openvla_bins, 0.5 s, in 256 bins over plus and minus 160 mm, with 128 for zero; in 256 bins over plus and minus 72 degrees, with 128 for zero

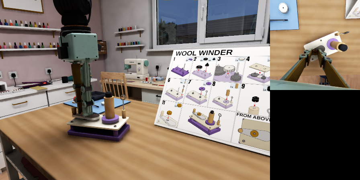R -174 60 603, 4 97 22, 65 14 -75, 30. Base. Camera 270, -4 -97 -22

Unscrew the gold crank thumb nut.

128 128 128 131 203 145 44 128 128 128
